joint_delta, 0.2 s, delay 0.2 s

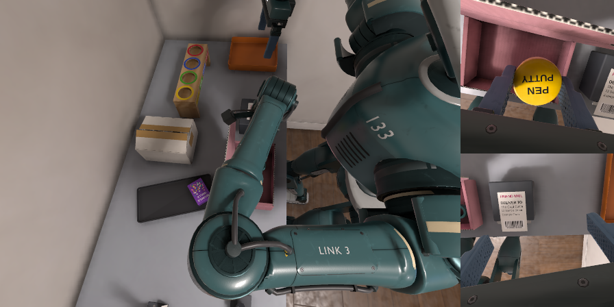R joints 104 83 -73 136 -73 103 -134, 305 -301 319, 17 3 -98, 17 -99 0, 110. L joints 105 11 -98 120 -92 82 -72, 326 -19 212, 21 -1 -98, -1 -100 0, 50. Torso joints 400. Base. Camera 328 267 756, 9 -41 -91, -99 -10 -5

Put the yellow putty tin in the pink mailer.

R502499501499502502500500 L387460373447337419529491 T498 B500500500
